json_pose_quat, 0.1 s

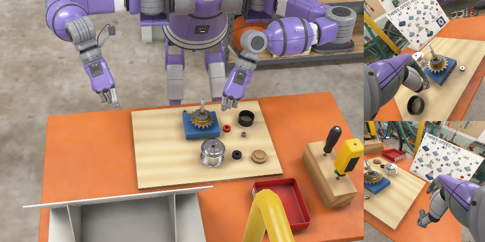R 474 -323 158, -5 26 -97, 98 18 0, 33, tips 15 14 109, 15 81 110, 6 43 74, -10 40 66. L 466 18 89, -6 -13 -99, -91 41 0, 1, tips 15 -35 124, 16 -59 125, 7 -44 65, -10 -42 58. Camera 1424 -242 1119, -66 8 -75, 10 99 2
{"right": {"position": [0.474, -0.323, 0.158], "rotation": [0.101, -0.636, -0.760, -0.084], "gripper": 0.033, "thumb": [0.015, 0.014, 0.109], "index": [0.015, 0.081, 0.110], "middle": [0.006, 0.043, 0.074], "ring": [-0.010, 0.040, 0.066]}, "left": {"position": [0.466, 0.018, 0.089], "rotation": [0.059, 0.540, -0.838, 0.038], "gripper": 0.001, "thumb": [0.015, -0.035, 0.124], "index": [0.016, -0.059, 0.125], "middle": [0.007, -0.044, 0.065], "ring": [-0.010, -0.042, 0.058]}}

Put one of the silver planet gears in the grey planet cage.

{"right": {"position": [0.474, -0.324, 0.158], "ring": [-0.010, 0.041, 0.065]}, "left": {"position": [0.488, -0.013, 0.120], "rotation": [0.059, 0.543, -0.837, 0.038], "gripper": 0.000, "thumb": [0.016, -0.042, 0.122], "index": [0.017, -0.053, 0.123], "middle": [0.007, -0.044, 0.064], "ring": [-0.010, -0.041, 0.058]}}
